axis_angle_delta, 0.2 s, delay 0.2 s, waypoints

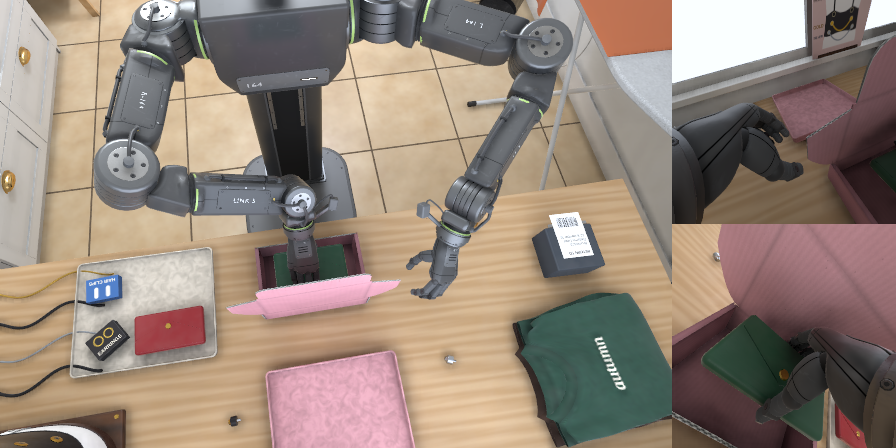R 487 1 116, 0 0 -100, 100 0 0, 81, tips 12 -9 103, 18 92 102, 3 90 104, -10 90 102, -23 86 87. L 566 205 195, 1 -50 -87, -100 0 -1, 40, tips 13 -13 105, 17 -65 106, 3 -65 105, -11 -66 102, -23 -68 92. Base. Camera 745 -7 1035, -36 8 -93, 16 99 2

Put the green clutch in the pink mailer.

right position: 0.1 0.0 -6.1; rotation: 0.40 -0.19 -0.89 0.3; gripper: 7.3; thumb: -0.2 1.2 0.2; index: 0.0 -1.0 0.3; middle: 0.1 -0.5 0.1; ring: 0.0 -0.5 0.1; little: 0.0 -0.1 0.1
left position: 0.0 0.0 0.0; rotation: -0.80 0.42 0.43 0.4; gripper: 3.9; thumb: 0.0 0.0 0.0; index: 0.0 0.0 0.0; middle: 0.0 0.1 0.0; ring: 0.0 0.0 0.0; little: 0.0 0.0 -0.1
base: 0.0 0.0 0.0
